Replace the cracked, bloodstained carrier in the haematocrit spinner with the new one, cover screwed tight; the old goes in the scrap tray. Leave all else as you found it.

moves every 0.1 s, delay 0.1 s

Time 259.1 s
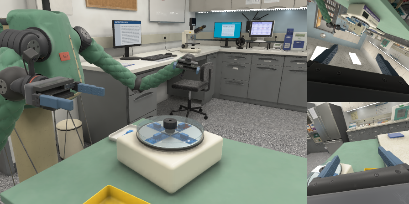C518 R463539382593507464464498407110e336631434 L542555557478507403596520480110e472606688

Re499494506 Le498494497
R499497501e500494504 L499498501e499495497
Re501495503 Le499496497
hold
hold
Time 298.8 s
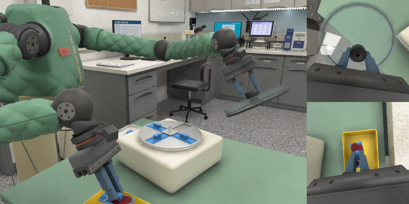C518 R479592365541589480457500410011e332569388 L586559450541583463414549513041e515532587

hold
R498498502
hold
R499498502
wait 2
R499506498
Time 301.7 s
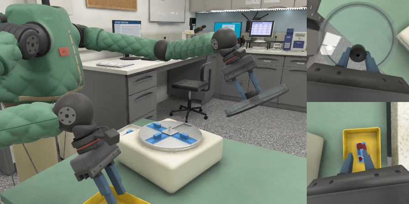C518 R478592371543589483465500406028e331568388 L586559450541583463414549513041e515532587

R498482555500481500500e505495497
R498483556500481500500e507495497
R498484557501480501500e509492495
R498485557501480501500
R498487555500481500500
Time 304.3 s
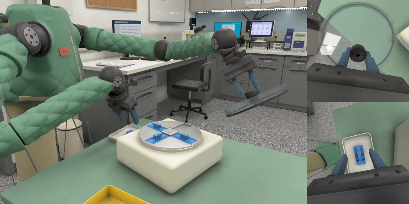C518 R476594482525589537584500445062e365583392 L586559450541583463414549513041e515532587

R500499500
hold
hold
hold
R498506501500500500486
R498515501500500500471
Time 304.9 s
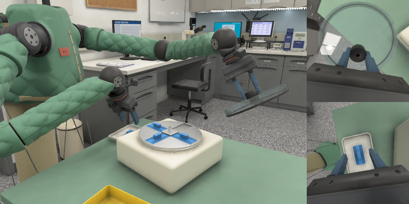C518 R476595481525589537584500445062e365583392 L586559450541583463414549513041e515532587

R498521500
R498522500
R498518501
R499511501
R499505501
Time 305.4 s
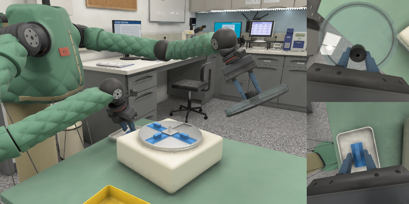C518 R476606481525589538584500445033e360585394 L586559450541583463414549513041e515532587

hold
hold
R499498501500501500467
hold
hold
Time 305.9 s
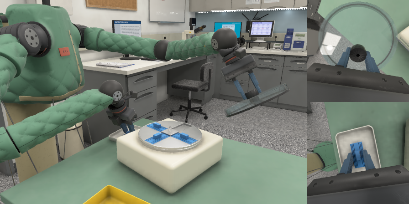C518 R476606481525589537583500445011e359585394 L586559450541583463414549513041e515532587

hold
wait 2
R500489501
R501479500
R508470495
R516465488500502500500e521497499
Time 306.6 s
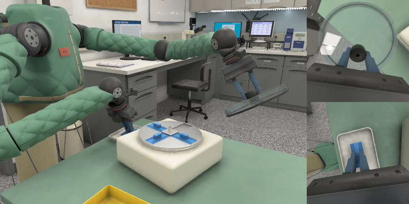C518 R476602481525589537583500445011e361584393 L586559450541583463414549513041e515532587

R523462482500503500500e525497500
R527463480500504500500
R528463479500504500500
R529464478500504500500
R530466477500504500500
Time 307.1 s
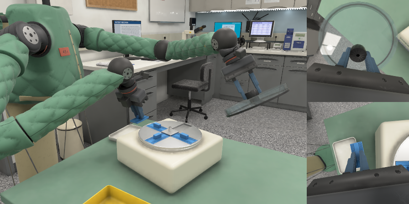C518 R489583471527589536580500440011e374580392 L586559450541583463414549513041e515532587

R532469475499504500500
R535479472499505499500
R538489471500505499500
R538495471500505499500e525504509
R536498472499506500500e524504509
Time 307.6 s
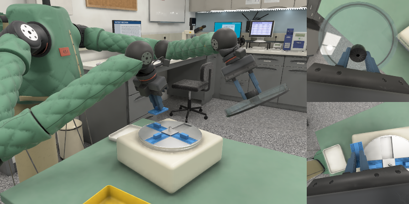C518 R507571456529589534575501434011e387576392 L586559450541583463414549513041e515532587

R531500476499505500500e521503508
R524501481499504499500
R518502486
R511502491500502499500
R505500496
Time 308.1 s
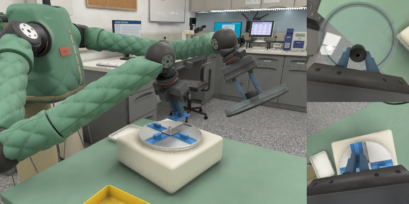C518 R523572443532590531570500429011e396577394 L586559450541583463414549513041e515532587

hold
hold
hold
R499508501
R499516501
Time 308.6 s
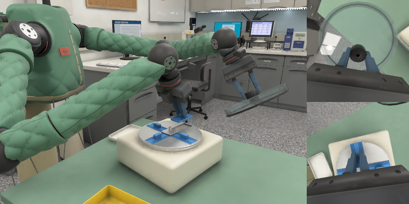C518 R525573441533589531569500428011e396577395 L586559450541583463414549513041e515532587

R499517501
R499514501
R498511501
R498508502
R499503502499501500500
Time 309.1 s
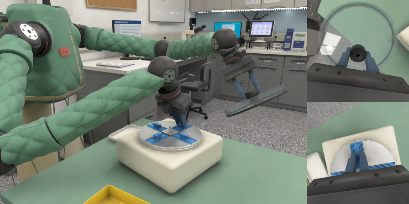C518 R524582441532589531569500428011e393579395 L586559450541583463414549513041e515532587

hold
hold
R500500501500500501517
hold
hold
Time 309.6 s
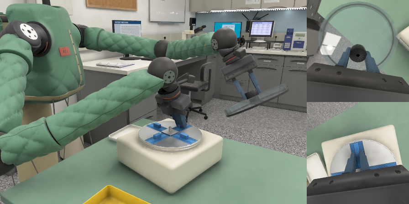C518 R524582441532589531568500427023e393580395 L586559450541583463414549513041e515532587

hold
hold
hold
R499489501
R498479500 L497498501
R492473490500504499500e501495497 L489499499501500501500
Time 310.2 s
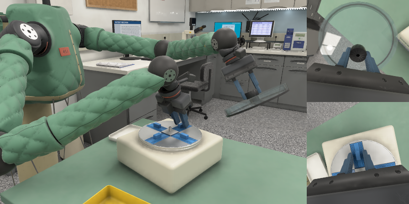C518 R524580441532590531568500427028e394579395 L586559450541583463414549513041e515532587

R485473479500509499500 L478500496503500503500
R478476468500514500500 L464502491505500506500
R474480462500517500500 L454503488507500508500
R473483458500518500500 L448505487508500509500
R473484459500518500500e467485488 L447506487508500509500
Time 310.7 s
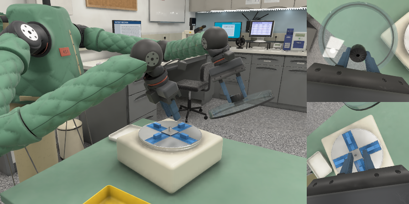C518 R513567423540589521547500412028e379569387 L566562445532591472409537517041e512532581

R474484460500518500500e468485490 L447507487508500510500
R474484460499517500500e468483490 L447506488509500510500
R473483459499517500500 L445506487509500510500
R472483458500518500500 L445506486508500510500
R472483458500518499500 L447505487508500510500
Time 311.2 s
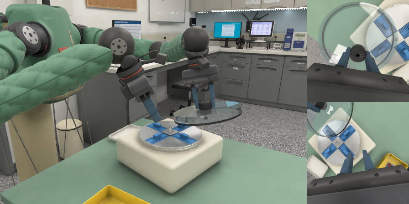C518 R500560403544589509520500402028e362559381 L540566438517598486404520521041e508533571

R472484458500518499500e469479495 L449504488508500509500
R473485461500517500500e477490499 L457503490507500507500
R475485463499516500500e482497501 L465503492505500507500
R479487469499514500500e488502502 L474502495504500505500
R483490476500511500500 L481501497503500503500
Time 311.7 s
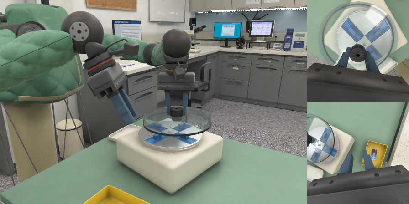C518 R486553381546589494488500401028e344549379 L517569432502600498403503522041e501534559

R486491482500509500500 L489499499
R489493486499506501500 L495498500500500501500
R494495494499503501500
R497497499
hold
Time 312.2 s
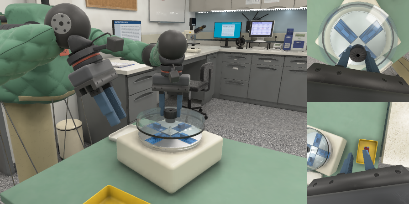C518 R481550373544589489476500403028e341552380 L513569431500600500403500522041e500535556

hold
hold
hold
L499497502
R498498503
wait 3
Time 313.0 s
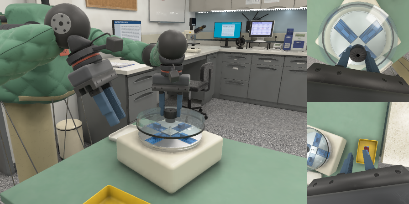C518 R480550373544589488476499403028e341552381 L513569431500600500403500522041e500535556

L499505501
L498512502
L498514502
L499511502500501500500
L500508502
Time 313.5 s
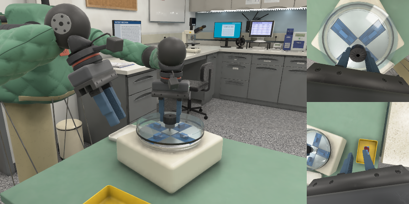C518 R481550373544589489476499403028e341552381 L513575431500600500403500523041e499538557

L499507502
hold
L499501502
hold
hold
L499501502500522500500
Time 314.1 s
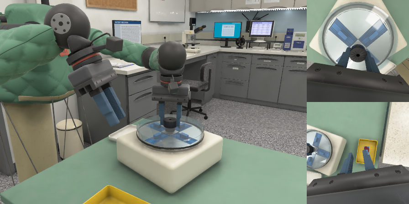C518 R480550373544589488476499403028e341552381 L513577431500600500403500524041e499539557

L499501502500545500500
L499501502500554500500
L499501502500553500500
L498501503500554500500e497496493
L498501503500554500500
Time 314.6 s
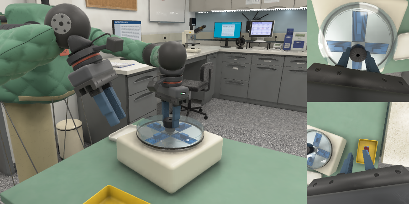C518 R480550373544589489476499403028e341552381 L514577431500600500453500588041e500535557

L498501503500554500500
L498501503500555500500
L498501504500554500500
L498500504500554500500
L498500504500555500500e495501491
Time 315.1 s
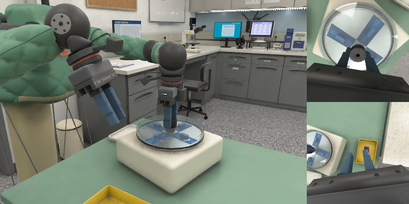C518 R480550373544589489476499403028e341552380 L514577431500600500551500586040e501530558

R499497502 L498500504500555500500
L498500504500556500500
L498500505500555500500
L499500505500554500500
L499499505500553500500
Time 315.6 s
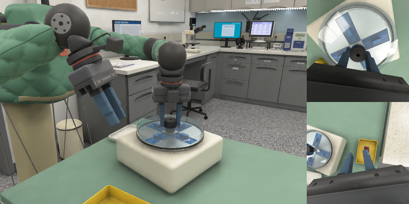C518 R480550373544589489476499403028e341552380 L513577430500600500599500490040e502527558

L499499505500555500500
L499499505500554500500
L500499505500555500500
L500499505500555500500e495502491
L500498504500554500500e494504491
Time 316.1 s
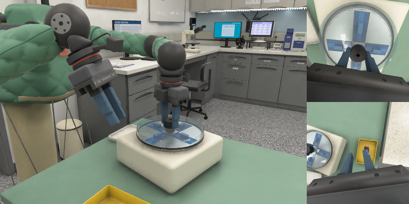C518 R480550373544589488476499403028e341552380 L513577431500600500542500409040e502524558

L500498504500554500500
L500498504500555500500
L501498504500554500500
L501498504500554500500
L501498503500554500500
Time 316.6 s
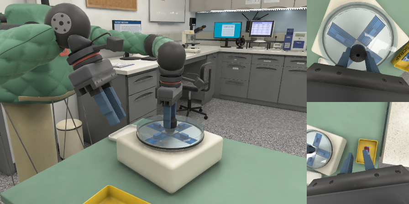C518 R480550373544589489476499403028e341552380 L513577431500600500443500418041e503523558

L500498503500554500500
L500498503500550500514
L500498503500533500500
L500498502500509500500
L499499501500480500500
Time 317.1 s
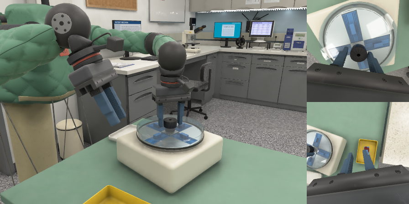C518 R481550373544589488476499403028e341552380 L514577431500600500404500472055e503521559

L498499501500457500500e493510489
L498498501500448500500
L499498501500446500500
L499498501500447500500
L499498502500447500500
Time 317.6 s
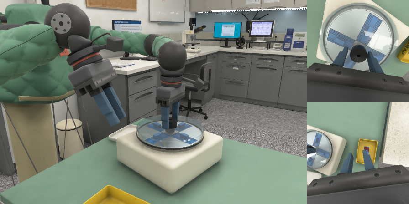C518 R481550373544589489476499403028e341552380 L513577431499600500464500407055e503523558

L499498502500446500500
L499498502500446499500
L499499501500446499500e493510490
L499498501500446500500
L499499501500446500500
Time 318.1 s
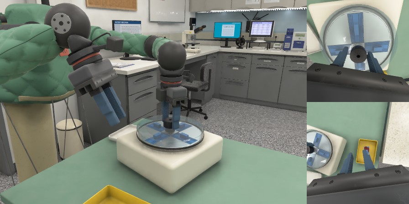C518 R480550373544589488476499403028e341552380 L513577431500600500552500415055e502525558

L499498502500446500500
L498498502500446500500
L499498502500446499500
L499498501500445499500
L499498501500446500500e492511490
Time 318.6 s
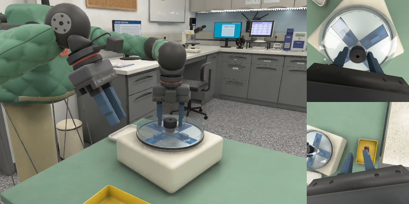C518 R481550373544589488476499403028e341552380 L513577431500600500600500509055e502527558

L499498501500446500500
L499499501500446500500
L499499502500447500500
L499498502500447500500
L499498502500447499500
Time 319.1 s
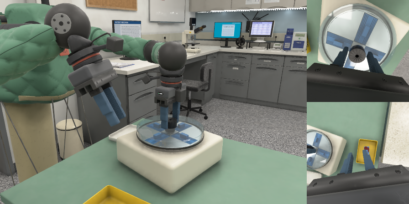C518 R481550373544589489476499403028e341552381 L513577431499600500553500585055e502531558

L499498501500447499500
L499499501500446500500
L499499501500448500473e492510490
L499498502500468500500
L499498502500488500500
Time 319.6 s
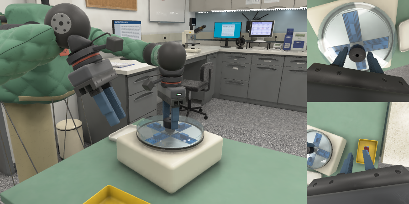C518 R480550373544589489476499403028e341552380 L513577431500600500461500592055e501534558

L499498502500497500500
L498498503
hold
hold
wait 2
L498498503500523500500
